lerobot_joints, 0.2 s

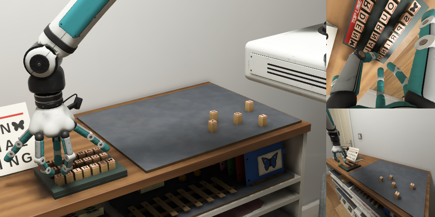R joints -53 63 72 0 45 -99, 447 521 918, 0 0 -100, -89 46 0, 34, tips 0 -25 147, 112 -36 130, 15 20 147, -14 20 147, -112 -36 130. Torso joints 840. Base. Camera -530 916 1444, 76 -54 -36, -59 -80 -4
{"j1.pos": -53.3, "j2.pos": 63.3, "j3.pos": 72.0, "j4.pos": -0.1, "j5.pos": 44.5, "j6.pos": -99.2, "grip.pos": 21, "thumb_x.pos": 0.0, "thumb_y.pos": -24.8, "thumb_z.pos": 147.0, "index_x.pos": 112.0, "index_y.pos": -36.3, "index_z.pos": 129.8, "middle_x.pos": 14.7, "middle_y.pos": 20.0, "middle_z.pos": 146.7, "ring_x.pos": -14.5, "ring_y.pos": 19.9, "ring_z.pos": 146.9, "little_x.pos": -112.2, "little_y.pos": -36.4, "little_z.pos": 129.6, "t1.pos": 840.4, "forward.pos": 0.0, "left.pos": 0.0, "turn_left.pos": 0.0}

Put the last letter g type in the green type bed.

{"j1.pos": -55.1, "j2.pos": 57.8, "j3.pos": 77.1, "j4.pos": -0.1, "j5.pos": 44.9, "j6.pos": -97.4, "grip.pos": 22, "thumb_x.pos": 0.0, "thumb_y.pos": -24.9, "thumb_z.pos": 147.0, "index_x.pos": 111.9, "index_y.pos": -36.4, "index_z.pos": 130.0, "middle_x.pos": 14.9, "middle_y.pos": 20.3, "middle_z.pos": 146.7, "ring_x.pos": -15.2, "ring_y.pos": 20.5, "ring_z.pos": 146.9, "little_x.pos": -112.0, "little_y.pos": -36.5, "little_z.pos": 129.7, "t1.pos": 840.4, "forward.pos": 0.0, "left.pos": 0.0, "turn_left.pos": 0.0}
